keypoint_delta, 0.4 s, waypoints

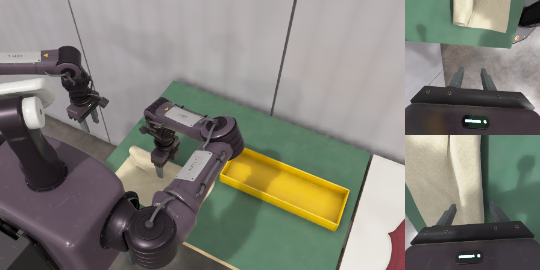R -121 1125 785, 0 100 0, 48 0 88, 78. L -382 1000 871, 1 100 0, -48 0 -88, 40. Base. Camera 1162, 0 77 64, 100 0 0

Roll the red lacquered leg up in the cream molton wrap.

R502500499 L502500500 B500500500
